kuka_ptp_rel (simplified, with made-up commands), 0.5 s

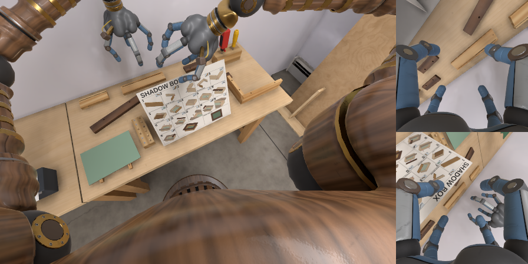R joints 64 100 -84 135 99 -42 47, 555 -54 365, 24 67 -70, 83 23 50, 109, tips 0 -64 179, 65 0 179, 0 64 179, -64 0 179. L joints 27 88 -80 82 85 -99 -21, 781 106 270, 2 1 -100, -27 96 0, 130, tips 0 76 179, 74 0 179, 0 -74 179, -74 0 179. Torso joints 324. Base. Camera 97 -18 746, 40 -11 -91, -26 -97 0

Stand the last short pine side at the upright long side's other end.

R: PTP_REL {A1 0.00, A2 0.00, A3 0.03, A4 -0.05, A5 0.09, A6 -0.03, A7 -0.07}
R: GRIP(108.6)
L: PTP_REL {A1 10.86, A2 -2.51, A3 -2.77, A4 3.44, A5 -2.29, A6 3.52, A7 -24.64}
L: GRIP(139.7)
